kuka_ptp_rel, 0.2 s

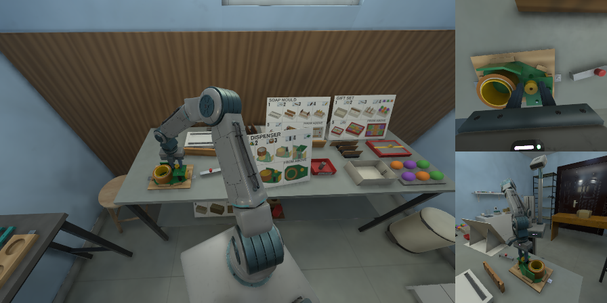R joints 10 45 36 96 -33 49 -116, 582 145 87, 0 0 -100, -39 -92 0, 33. Torso joints 519. Base. Head -25 46. Camera -3 116 731, 63 -29 -72, -42 -91 0

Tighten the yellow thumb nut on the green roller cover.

PTP_REL {A1 0.07, A2 -0.03, A3 0.03, A4 0.08, A5 -0.03, A6 -0.01, A7 -0.14}
GRIP(0.2)
